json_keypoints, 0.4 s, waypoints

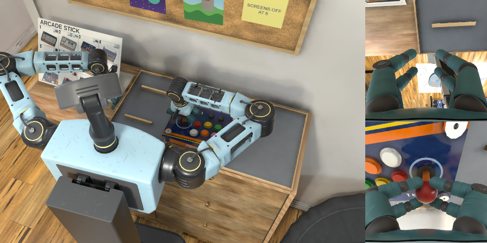R 427 -120 103, 21 -4 -98, 17 99 0, 8, tips 19 -12 108, 19 12 108, -19 12 108, -19 -12 107. L 382 178 160, 0 0 -100, -15 -99 0, 31, tips 18 24 131, 19 -24 131, -19 -24 132, -19 24 131. Base. Camera -392 -354 1227, 57 17 -81, 26 -96 -1
{"right": {"points": [402.0, -115.9, 220.6, 424.7, -133.8, 103.3, 429.3, -106.4, 103.3], "thumb": [18.6, -11.8, 107.7], "index": [18.6, 12.2, 107.6], "middle": [-18.6, 11.6, 107.5], "ring": [-18.6, -11.7, 107.4]}, "left": {"points": [381.5, 177.8, 279.9, 378.0, 152.5, 159.9, 385.4, 202.9, 160.0], "thumb": [18.4, 23.5, 131.5], "index": [18.6, -23.6, 131.2], "middle": [-18.6, -23.8, 131.6], "ring": [-18.6, 23.7, 131.0]}, "base": [0.0, 0.0, 0.000]}

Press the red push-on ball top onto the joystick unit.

{"right": {"points": [401.8, -116.3, 214.1, 424.7, -130.5, 96.7, 428.1, -110.8, 96.7], "thumb": [18.6, -4.4, 102.6], "index": [18.6, 0.2, 98.6], "middle": [-18.6, -1.4, 96.6], "ring": [-18.6, 1.2, 97.5]}, "left": {"points": [381.7, 177.6, 280.0, 378.2, 152.2, 160.0, 385.7, 202.9, 160.0], "index": [18.6, -23.9, 131.1], "middle": [-18.6, -23.8, 131.5], "ring": [-18.6, 23.8, 130.9]}, "base": [0.0, 0.1, 0.000]}
